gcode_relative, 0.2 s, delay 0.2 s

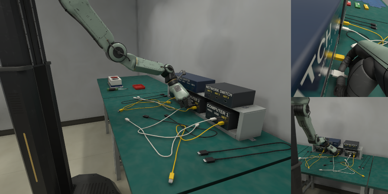R 721 102 839, 39 14 -91, 10 -99 -11, 0, tips 19 43 127, 24 70 131, 8 54 76, -14 52 67. Base. Camera 392 -838 1211, 6 95 -30, 100 -7 -2

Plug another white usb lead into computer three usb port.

G91 G1 X1.5 Y1.3 Z-0.1 A-0.1 B-0.1 C-0.6 S0.0
